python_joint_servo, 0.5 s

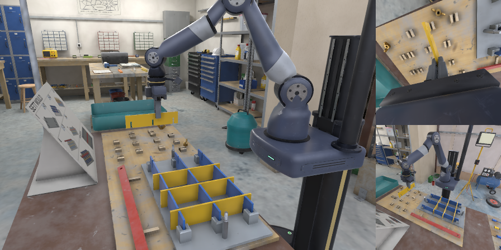R joints 25 41 78 0 61 -28, 511 -207 147, 0 -1 -100, -7 100 -1, 4. Torso joints 531. Base. Camera 664 752 434, -26 -91 -32, -96 28 1
arm.servo_j([0.428, 0.716, 1.366, -0.008, 1.057, -0.495])
arm.gripper.move(0.004)
torso.move(0.531)
base.move(0.000, 0.000, 0.000)

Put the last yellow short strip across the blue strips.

arm.servo_j([0.199, 0.582, 1.599, -0.004, 0.962, -0.269])
arm.gripper.move(0.000)
